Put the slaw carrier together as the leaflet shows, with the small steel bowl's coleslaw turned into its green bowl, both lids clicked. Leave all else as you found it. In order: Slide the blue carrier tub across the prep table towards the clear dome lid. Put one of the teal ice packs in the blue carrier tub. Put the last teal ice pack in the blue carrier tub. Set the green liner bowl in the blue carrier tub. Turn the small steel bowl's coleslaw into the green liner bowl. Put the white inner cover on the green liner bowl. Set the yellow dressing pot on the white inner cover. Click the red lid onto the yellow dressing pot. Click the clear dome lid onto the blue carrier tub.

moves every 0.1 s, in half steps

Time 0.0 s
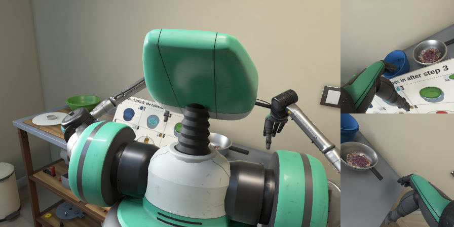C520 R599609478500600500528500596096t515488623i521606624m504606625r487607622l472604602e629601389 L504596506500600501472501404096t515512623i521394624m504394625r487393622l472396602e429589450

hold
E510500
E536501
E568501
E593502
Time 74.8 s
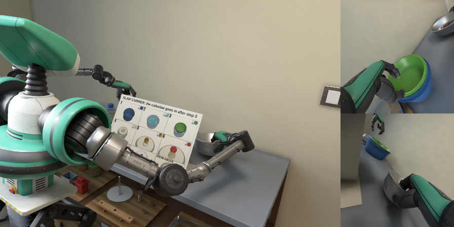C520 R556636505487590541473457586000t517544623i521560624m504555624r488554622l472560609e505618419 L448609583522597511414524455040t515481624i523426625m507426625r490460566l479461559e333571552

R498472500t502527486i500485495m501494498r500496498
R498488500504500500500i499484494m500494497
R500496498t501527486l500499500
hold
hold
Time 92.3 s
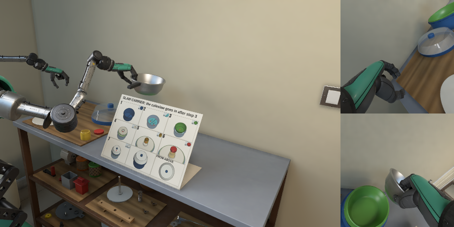C520 R453583578539590519581456539000t515544623i520559625m504554624r488553621l473557609e399600492 L332609653521597512414524454040t515481624i523426625m507426625r490460566l479461559e218571621

R502502494489500494500
R506508489479500488500
R509512486471500486500
R510514484467500484500
R509516486466500482500
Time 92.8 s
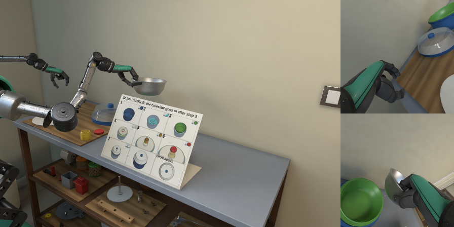C520 R456585575547588502577458547000t515544623i520559625m504554624r487553621l472557609e399599491 L332609653521597512414524454040t515481624i523426625m507426625r490460566l479461559e218571621

R507516487466500482500
R507518487466500482500t495522489l500496499
R505520487466500482500
R504528489466500484500
R504534489466502484500
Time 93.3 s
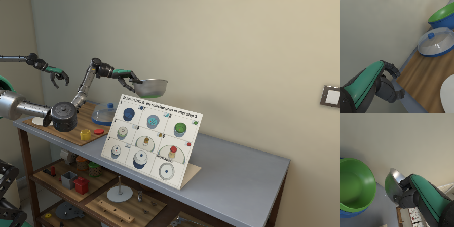C520 R458591570560576476571463560000t515544623i520559625m504554624r488553621l472556609e399599491 L332609653521597512414524454040t515481624i523426625m507426625r490460566l479461559e218571621

R506540489466502484500
R504540489466500482500
R503540491466500482500
R502536494466500484500
R503528497466500484500
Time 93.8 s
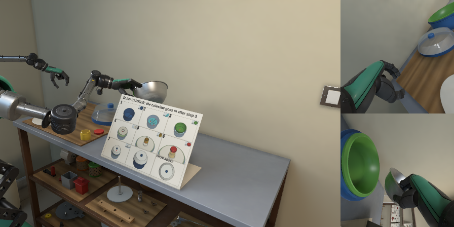C520 R460601567570555454566473570000t515544623i520559625m504554624r487553621l472557609e399601490 L332609653521597512414524454040t515481624i523426625m507426625r490460566l479461559e218571621

R503522497466500484500
R503514499466500484500
R504508501466500482500
R503502503466500482500
R502498505466500484500
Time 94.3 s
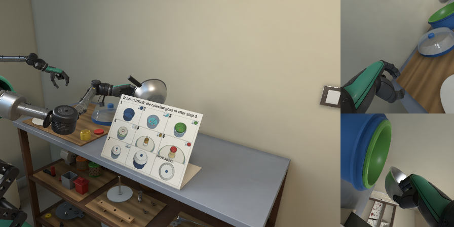C520 R461604567576526441563487576000t515544623i520558625m504554624r487554622l472557609e398602493 L332609653521597512414524454040t515481624i523426625m507426625r490460566l479461559e218571621

R500496506466500484500i500487494l501496499
R499496508466500482500e500496511
R496492511466500482500
R495490513467500484500t496524488i500489496
R494490517467500484500
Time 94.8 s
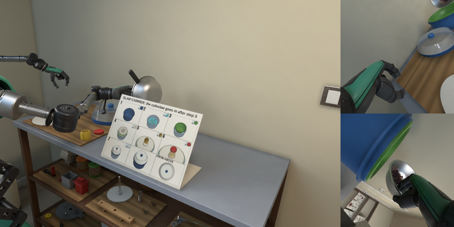C520 R461602569578495438563503578000t515543624i521556623m504554624r487555622l473556609e398602497 L332609653521597512414524454040t515481624i523426625m507426625r490460566l479461559e218571621

R493488519467500484500t497525487i500491497r500496498
R493488521467498484500
R490490522466498482500
R490490522466500482500
R490490522467500484500
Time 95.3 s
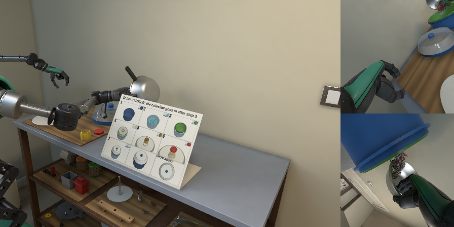C520 R459598575575464445564517575000t515542624i521556624m504554624r487555622l473556609e397603502 L332609653521597512414524454040t515481624i523426625m507426625r490460566l479461559e218571621

R492490523467500484500
R492492523467500484500i500492497r501495498
R491492520473500486500
R493494514479500488500
R495496507487500493500
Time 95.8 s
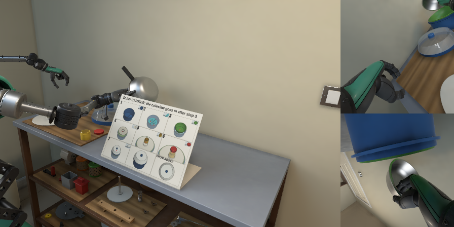C520 R457596581569441457567529569000t515542624i521556624m504554624r487555622l473555609e397603505 L332609653521597512414524454040t515481624i523426625m507426625r490460566l479461559e218571621

hold
hold
hold
Rt498525487i500492497m500495497l499498499
hold
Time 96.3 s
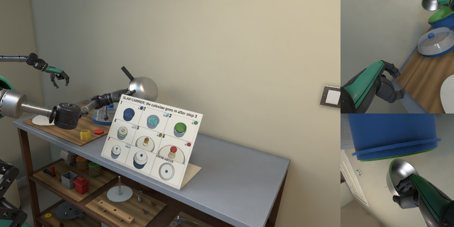C520 R457596582568440459567530568000t515542624i522556624m504554624r487554622l473555609e397603505 L332609653521597512414524454040t515481624i523426625m507426625r490460566l479461559e218571621

hold
hold
Ri499493498
R503496492509500503500
R506492483525500509500
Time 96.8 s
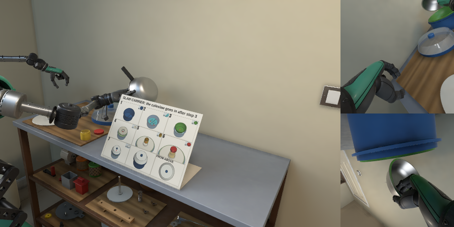C520 R457596581569442458567529569000t515543623i522557624m504554624r487554621l473555608e397603505 L332609653521597512414524454040t515481624i523426625m507426625r490460566l479461559e218571621

R508490471541500517500e505490491
R511492464553500523500t499525488i499491497l498499500
R513498458560500528500
R512506460562500528500
R510508465563502526500
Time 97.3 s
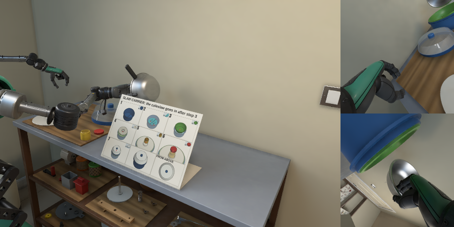C520 R460597571578483440562509578000t515543623i521557624m504554624r487554621l472555609e398601499 L332609653522597512414524454040t515481624i523426625m507426625r490460566l479461559e218571621

R506508472563502526500
R501504479562500528500
R497498484562500528500
R494488492563500526500e504490478
R492474497561500526500
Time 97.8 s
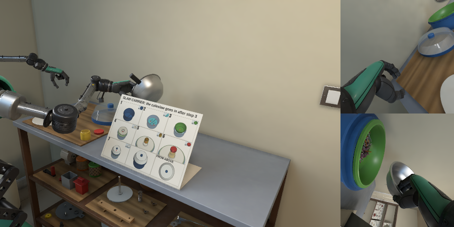C520 R461600567574539446564481574000t515543623i521558625m504554624r487554621l472555609e399601492 L332609653521597512414524454040t515481624i523426625m507426625r490460566l479461559e218571621

R490454505560500528500
R490432511562500528500i500489495m501496498r501497499
R488424517563500526500
R486428521563500526500
R488436523561498526500
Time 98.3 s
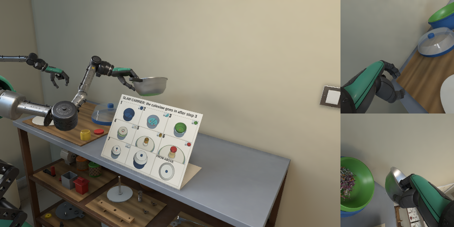C520 R457586571557579480573462557000t516545623i521560625m504555624r488553621l472556609e399598493 L332609653521597512414524454040t515481624i523426625m507426625r490460566l479461559e218571621

R488440523559498525500
R489450519553500523500t497522488i499486495r500498499l501497499e500496511
R490460516543500517500
R492472510528500510500
hold
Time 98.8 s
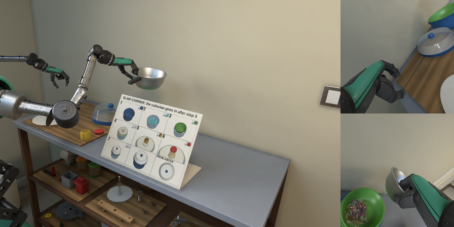C520 R454575578540590518581456539000t516545623i521560625m504555624r487553621l473556609e399598496 L332609653521597512414524454040t515481624i523426625m507426625r490460566l479461559e218571621

hold
hold
hold
hold
hold
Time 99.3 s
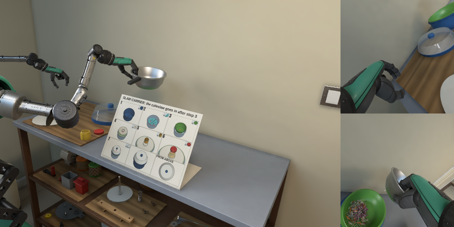C520 R454575578540590519581456539000t516545623i521560625m504554624r487553621l473555609e399598496 L332609653521597512414524454040t515481624i523426625m507426625r490460566l479461559e218571621

hold
Rt497521490m500495498l501497499 B500499500
B500494500
B500488500
R504498495500500500500 B501481500
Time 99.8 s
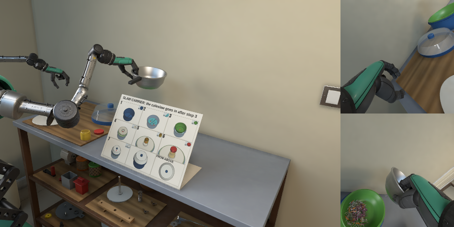C520 R456575577540590518581456539000t516544623i521560625m504554624r487553621l473555609e401598495 L334609652522597511415525454040t515481624i523426625m507426625r490460566l479461559e220571620

B501474499
R505500498 B501468499
B501463500
B501458500
B501453499
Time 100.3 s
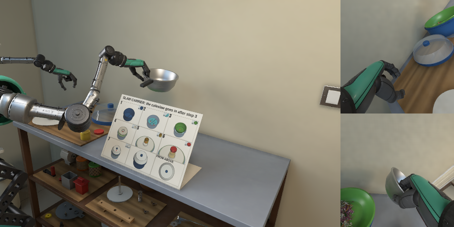C520 R472575568540590518581456539000t516544623i521560625m504554624r487553621l473555609e417598486 L350609643522597511414524454040t515481624i523426625m507426625r490460566l479461559e235571611

B502448499
B502444500
B502441500
B501438499
B502436499
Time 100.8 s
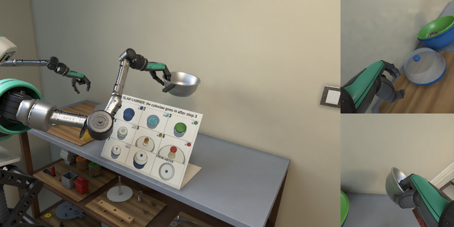C520 R498575551540590518581456538000t516544623i521560625m504554624r487553621l473555609e443598470 L376609627522597511414524455040t515481624i523426625m507426625r490460566l479461559e262571595

B502435499
B502435499
B501435499
B502436499
B502438499
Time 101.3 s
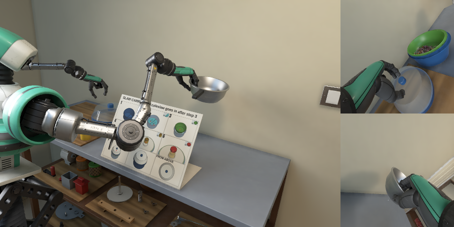C520 R528575532540590518581456538000t516544623i521560625m504554624r487553621l473555609e472598451 L407609609521597511414524455040t515481624i523426625m507426625r490460566l479461559e292571578

B502440499
B502442500
B502446500
Rt496522489l500497499 B501450499
B501455499
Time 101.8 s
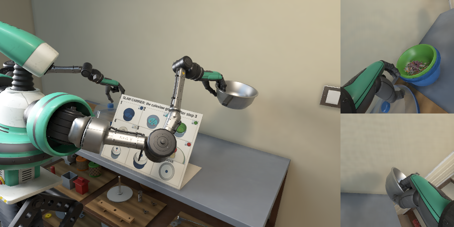C520 R554575516540590518582456538000t516544623i521560625m504554624r487553621l473555609e498598435 L433609593521597511414524455040t515481624i523426625m507426625r490460566l479461559e318571562

B501460500
B501466500
B501472499
B501478499
B500484500
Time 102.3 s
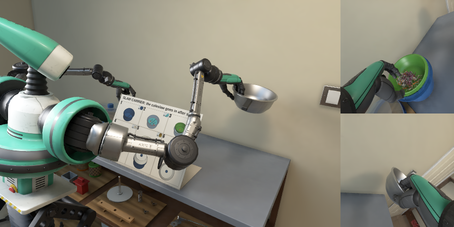C520 R569575507540590518582456538000t516544623i521560625m504554624r487553621l473555609e513598426 L448609584521597511414524455040t515481624i523426625m507426625r490460566l479461559e333571553

B500491500
hold
hold
hold
R498498499
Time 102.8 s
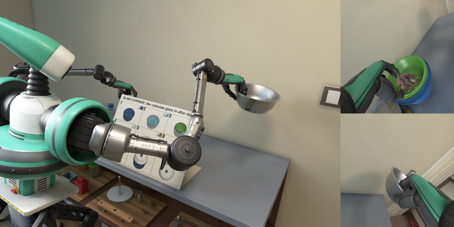C520 R570575506540590518582456538000t516544623i521560625m504554624r487553621l473555609e515598425 L449609583522597511414524455040t515481624i523426625m507426625r490460566l479461559e335571552

hold
hold
hold
Ri500485494r500499500l500498499
hold
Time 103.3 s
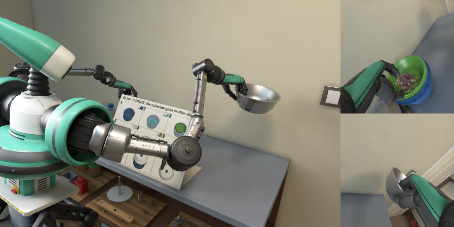C520 R571575506540590518582456538000t516544623i521560625m504554624r487553621l473555609e515598425 L450609583522597511414524455040t515481624i523426625m507426625r490460566l479461559e335571552

hold
Ri499486494r500501500 E504501
E521502
E549504
Rt495522489r501497499 E583506
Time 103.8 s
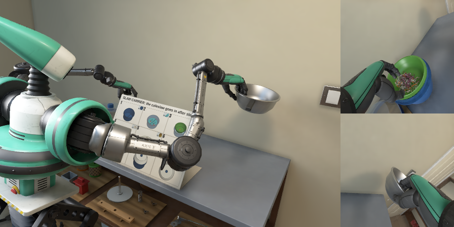C520 R571575506540590518582456538000t516544623i521560625m504554624r487554621l473555609e514598425 L450609583522597511414524455040t515481624i523426625m507426625r490460566l479461559e334571552

E613509
E636511
E650512
E652511
E644511
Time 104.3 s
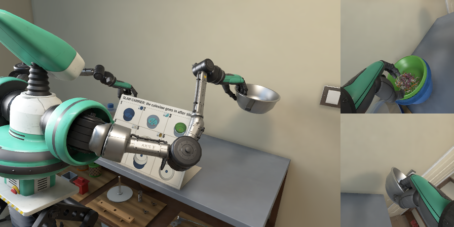C520 R571575506540590518582456538000t516544623i521560625m504554624r488553621l473555609e515598425 L450609583522597511414524455040t515481624i523426625m507426625r490460566l479461559e334571552

E625509
E597507
E562505
hold
hold
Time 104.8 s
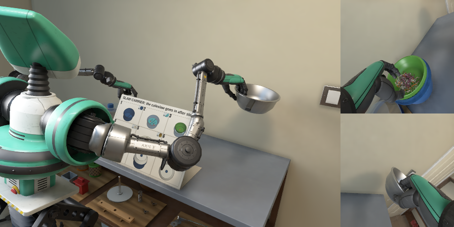C520 R571575506540590518582456538000t516544623i521560625m504554624r488553621l473555609e515598425 L450609583522597511414524455040t515481624i523426625m507426625r490460566l479461559e334571552

hold
hold
hold
hold
R496504498500484498500
R496512498500466498500
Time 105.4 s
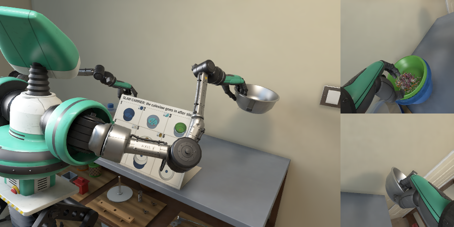C520 R570576506539590521578456544000t516544623i521560625m504554624r488553621l473555609e514598423 L450609583522597511414524455040t515481624i523426625m507426625r490460566l479461559e335571552

R496522496500452500500
R494530494500440500500
R490538494500434498500
R488542496500434498500
R488550496502436498500
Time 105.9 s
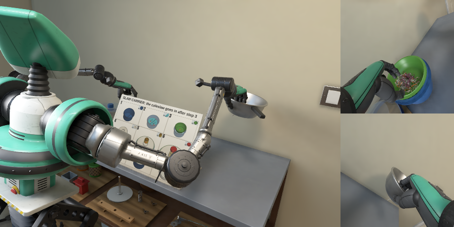C520 R567587506522590537543457579000t516544623i521560625m504554624r488553621l473555609e513602410 L450609583522597511414524455040t515481624i523426625m507426625r490460566l479461559e334571552

R488560496502434500500
R486570497502434500500
R484578499500434500500
R482584499500434500500
R480584499500434500500
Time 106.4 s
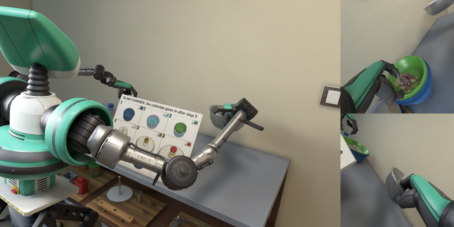C520 R562607505496590543491457590000t516544623i521560625m504554624r488553621l473555609e511608414 L450609583522597511414524455040t515481624i523426625m507426625r490460566l479461559e334571552

R480586501500436500500
R478586501502444500500
R476584501502474500500
R476582499500506498500
R484578495500518498500
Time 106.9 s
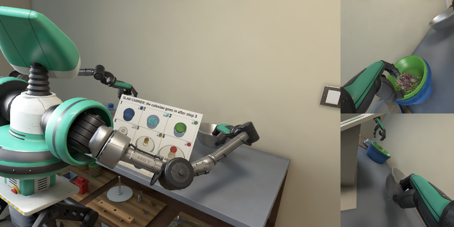C520 R556631506485590541469457585000t516544623i521560625m504554624r488553621l473555609e509614421 L450609583522597511414524455040t515481624i523426625m507426625r490460566l479461559e334571552

R492570496502514500500t496522489r500499499l501497499
R496560500502508500500
R500550502
R500528500500500500500r500497499
hold
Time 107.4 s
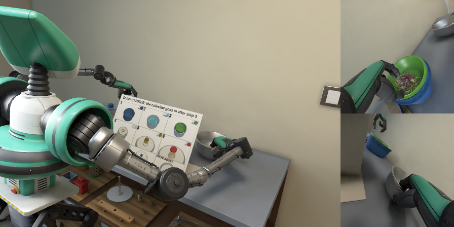C520 R556643505487590542473456586000t516544623i521560625m504554624r488552621l473554608e505621417 L450609583522597511414524455040t515481624i523426625m507426625r490460566l479461559e334571552

R498500498
Rr500499499
R500502500t497517492i500489496m500496498
R500500500t499506498i500496499m500499500r500499500l500499500
Rt500499500i500501500m500501500r500500501l500501500
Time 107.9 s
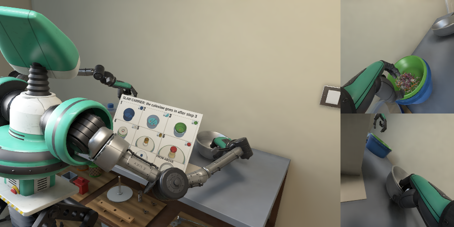C520 R556643505487590542473456586000t517543623i522560625m504554624r487553621l474554608e505621417 L450609583522597511414524455040t515481624i523426625m507426625r490460566l479461559e335571552

Rt500499500m500502500r500501500l500502500
R500498500t499499500i500502500m500502500r500502500l499503500
Rt499498500i500502500m500503500r500503500l499503500
Rt499493500i500506500m500506500r500508500l499506500
Rt499483500i500512500m500512500r500512500l499512501
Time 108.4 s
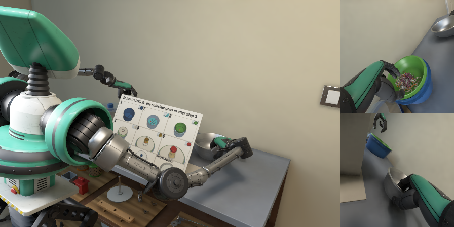C520 R556643505487590542473456586010t516538624i522565625m504560624r487559621l473560608e505621418 L450609583522597511414524455040t515481624i523426625m507426625r490460566l479461559e334571552

Rt499478500i500515500m500516501r500516500l499518500
Rt499484500i500510500r500514500l499515500
Ri500504500l500508500
Ri499499500
Ri499497500
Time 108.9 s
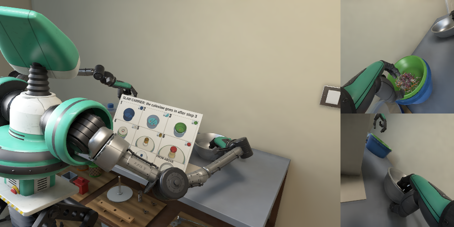C520 R556643505487590542473456586041t515519624i521576625m504574625r487575621l473577609e505621418 L450609583522597511414524455040t515481624i523426625m507426625r490460566l479461559e335571552

hold
hold
Rt500501501
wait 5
R500498500
R500494498
R500480492
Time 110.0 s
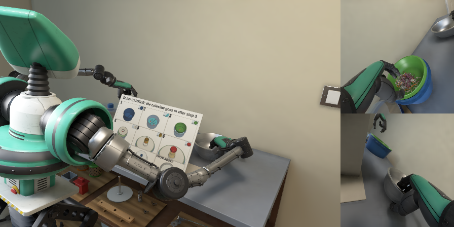C520 R556642505487590542473456586039t515520625i521574625m504574625r487575621l473577609e505620418 L450609583522597511414524455040t515481624i523426625m507426625r490460566l479461559e334571552

R503464486
R507448480
R507440478
R505442480
R503452484
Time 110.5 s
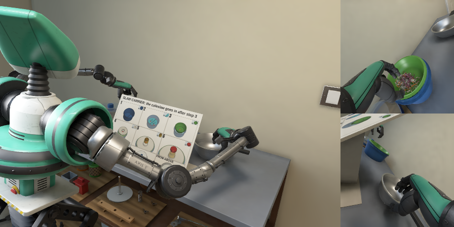C520 R557629500487590542473456586039t515520625i521574625m504574625r487575621l473577609e507617415 L450609583522597511414524455040t515481624i523426625m507426625r490460566l479461559e334571552

R502472490
hold
hold
R500500500
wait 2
R494480496 L476504505500498502500t500506500i500494500m500495500
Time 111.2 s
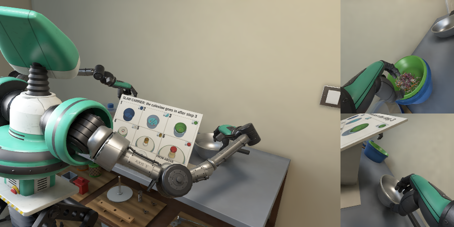C520 R557626499487590542473456586039t515520625i521574625m504574625r487575621l473577609e508615414 L449609583521597511414524455040t515481624i523426625m507425625r490460566l479461559e334571552

R490460492 L448510510498496502500t500511500i500489500m500489500
R486446489 L421514517498496504500t500516500i500484500m500484500
R484442491e507480484 L407516520498496504500t500514500i500486500m500486500
R484442491 L401518522496494506500
R486442489 L401520520496494506500
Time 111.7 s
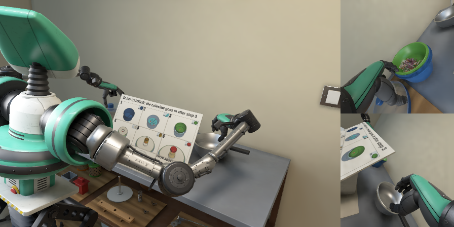C520 R554612497487590542473456586039t515520625i521574625m504574625r487575621l473577609e509611411 L426613588517598510415520451076t515499624i524407626m507407625r490460566l479461559e319574547

R486444489 L401522520496494506500
R486442489 L401522522496494506500t500501500
R484444489 L401520522496494506500
R486444489 L399518522496494506500
R488448492 L399518522496494506500
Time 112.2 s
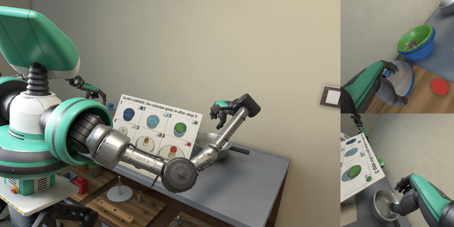C520 R550597494487590542473456586039t515520625i521574625m504574625r487575621l473577609e511607409 L399619593512599508418515445078t515500624i524407626m507407625r490460566l479461559e302579536

R490458494 L401518522496494506500
R494476496 L401520522496494506500
L401520522496494506500
L401520522496492506500
L401518522496494506500
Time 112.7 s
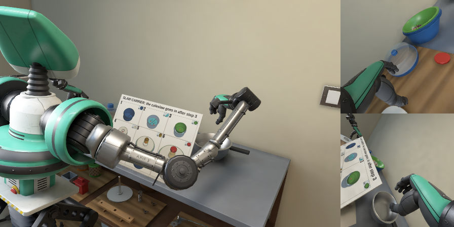C520 R549593493487590542473456586039t515520625i521574625m504574625r487575621l473577609e512605409 L372625599507600505421509440078t515500624i524407626m507407625r490460566l479461559e291582525

L401520522496494506500e477512465
Re500498498 L401520522496494504500e481516469
L401520522496494504500
L401516522498494504500
L399524520496494506500
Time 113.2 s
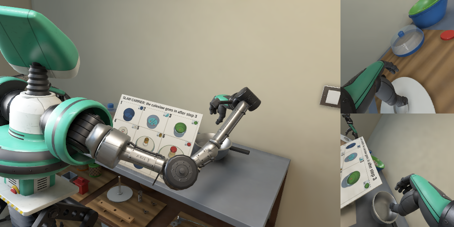C520 R549593493487590542473456586039t515520625i521574625m504574625r487575621l473577609e512604409 L345630605503600502424504435078t515500624i524407626m507407625r490460566l479461559e286585517

L405518522496494506500
L425514519498494506500
L445510514498496504500
L470504507
hold
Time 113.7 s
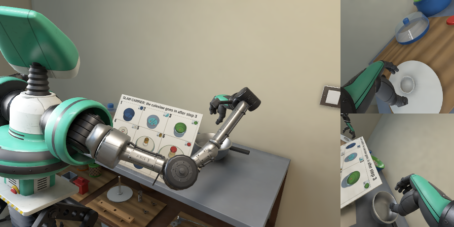C520 R549593494487590542473456586039t515520625i521574625m504574625r487575621l473577609e512604409 L330633609500600500426500433078t515500624i524407626m507407625r490460566l479461559e285585515

hold
L500500500
hold
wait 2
L504518498t500498500
L506538496500498500500t500494501i500502500m500503500
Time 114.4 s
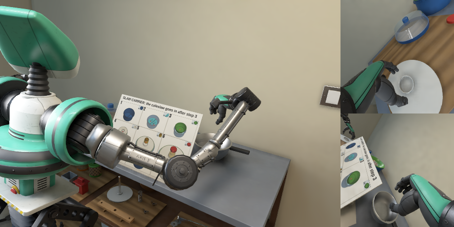C520 R550593493487590542473456586039t515520625i521574625m504574625r487575621l473577609e512604409 L330636609500600500426500433077t515499624i524407626m507407625r490460566l479461559e285585515

L506542496t500498500m500502500
L504538498t500497500i500501500
L502534500t500490500i500505501m500505500r500500498l500500498
L500528500t500501500i500501500m500501500r500500501l500500501
L500516498t500493500i500505500m500505500r500500499l500500499
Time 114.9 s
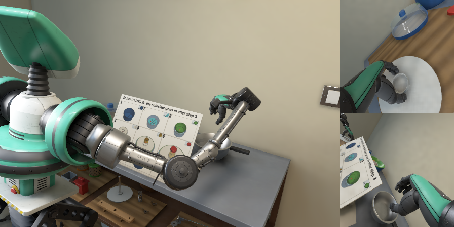C520 R550593493487590542473456586039t515520625i521574625m504574625r487575621l473577609e512604409 L331645608500600500427500432066t515493625i523411626m507412625r490460565l479461559e286585516

Lt500505499i500499499m500499500r500500501l500500501
hold
Li500498500m500498501
Lt500497500i500503500m500502500
L500502500t500494500i500506500m500505500
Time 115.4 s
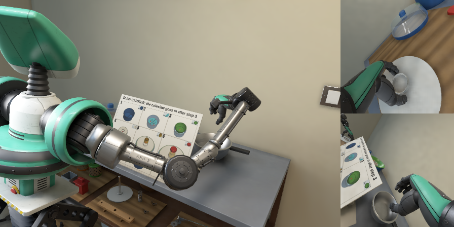C520 R550593493487590542473456586039t515520625i521574625m504574625r487575621l473577609e512604409 L331645608500600501427501432067t515494624i523412625m506412625r490460566l479461559e285585515

L500500500t500493500i500505500
L498498500t500495500i500505500m500505500
Lt500495500i500505500m500505500
Lt500501500i500505500m500505500
Li501500500m500505500
